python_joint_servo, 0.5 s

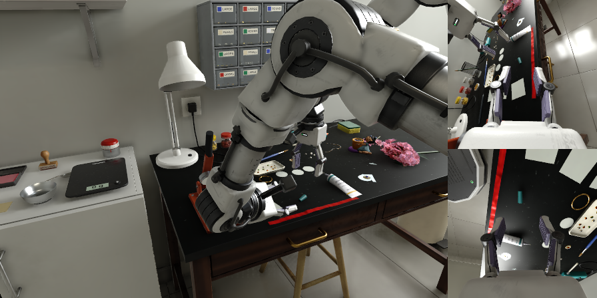R joints 139 -9 101 8 -37 -81, 556 -202 101, 0 -3 -100, 98 -17 0, 60. L joints 120 -10 94 82 -77 159, 537 -18 103, -17 -92 -35, -63 37 -68, 40. Torso joints 530. Camera 310 498 467, 57 -73 -39, -80 -60 -4
right.servo_j([2.422, -0.153, 1.769, 0.145, -0.652, -1.411])
right.gripper.move(0.060)
left.servo_j([2.094, -0.172, 1.644, 1.427, -1.338, 2.779])
left.gripper.move(0.040)
torso.move(0.530)

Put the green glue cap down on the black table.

right.servo_j([2.432, -0.154, 1.766, 0.145, -0.668, -1.410])
